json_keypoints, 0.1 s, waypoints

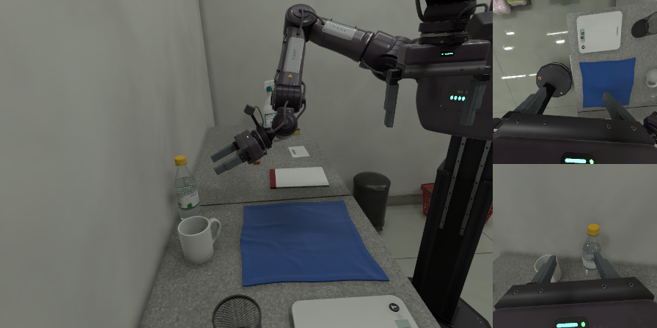R 565 -481 204, 78 -51 -38, -54 -84 0, 73. L 441 -35 362, 0 0 -100, 56 -83 0, 110. Camera 988 81 519, -62 -66 -42, -70 71 -8
{"right": {"points": [471.7, -420.0, 249.3, 590.2, -441.8, 204.2, 539.8, -519.4, 204.4]}, "left": {"points": [441.5, -35.5, 481.7, 477.3, -89.3, 361.5, 405.0, 18.7, 361.8]}}

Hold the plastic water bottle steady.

{"right": {"points": [473.3, -438.9, 221.7, 598.8, -462.5, 177.0, 518.3, -558.5, 177.2]}, "left": {"points": [441.3, -35.3, 481.7, 477.4, -88.8, 361.5, 404.6, 18.8, 361.9]}}
